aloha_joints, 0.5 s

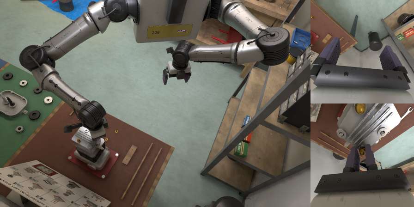R joints 41 65 -51 112 70 -91 -64, 441 -374 250, 0 0 -100, -97 -25 0, 17. L joints 107 7 -117 138 -97 61 -51, 250 11 319, 0 0 -100, 0 100 0, 94. Torso joints 519. Base. Camera 877 -327 1164, -50 21 -84, 22 97 12
[1.867, 0.125, -2.033, 2.408, -1.684, 1.071, -0.899, 1.00, 0.707, 1.127, -0.882, 1.955, 1.219, -1.584, -1.123, 0.18, 0.519, 0.000, 0.000, 0.000]

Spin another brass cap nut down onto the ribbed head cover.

[1.867, 0.124, -2.033, 2.408, -1.684, 1.071, -0.898, 1.00, 0.768, 1.149, -0.966, 1.955, 1.242, -1.542, -2.253, 0.10, 0.519, 0.000, 0.000, 0.000]
